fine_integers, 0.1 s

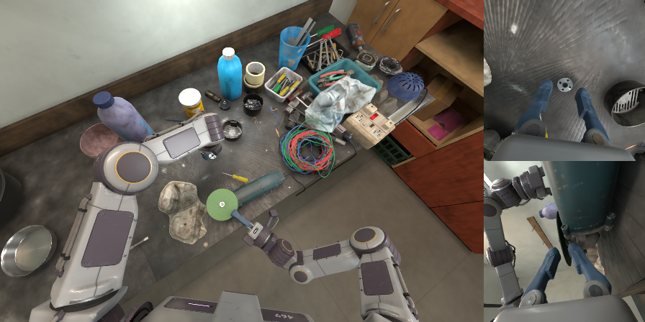R 268 32 69, 53 85 4, 2 3 -100, 13. L 489 157 48, 7 13 -99, 87 -49 0, 36. Base. Camera 216 6 690, 36 4 -93, 11 -99 0
26829,3174,6888,-14860,4280,-4465,1300,48918,15742,4841,-26387,-15428,-1929,3596,0,0,0

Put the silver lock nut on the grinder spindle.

26840,3214,6893,-14856,4269,-4455,1300,49223,15613,4409,-26419,-15456,-2040,3596,5,-13,1
